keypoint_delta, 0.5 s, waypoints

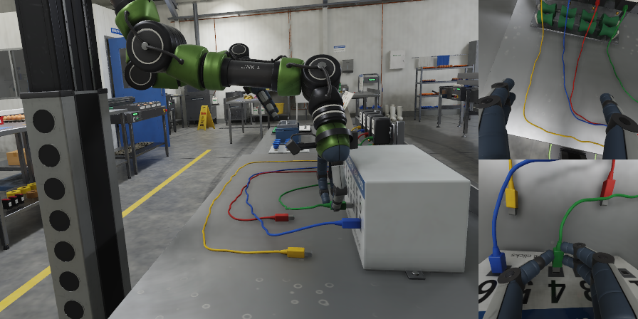R 169 235 693, 4 100 9, -3 -8 100, 8, tips 0 -14 144, 12 12 146, -12 12 146. L 113 113 1296, 50 87 -1, -4 2 -100, 126, tips 0 75 145, 12 -74 147, -12 -74 147. Base. Camera 1160, -1 20 98, 100 6 0

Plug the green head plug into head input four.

R514500498499500508499501492t500518492i500483492m500481491 L500500500 B500500500
